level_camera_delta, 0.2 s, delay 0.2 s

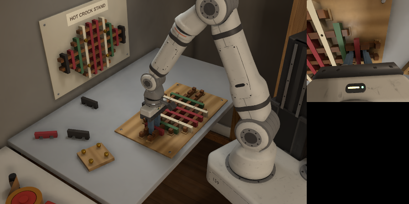R -11 847 1069, 0 100 0, -59 0 -81, 27. Base. Camera 1671, -1 56 83, 100 2 0

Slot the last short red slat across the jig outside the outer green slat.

R459451498502494500500 B500500500
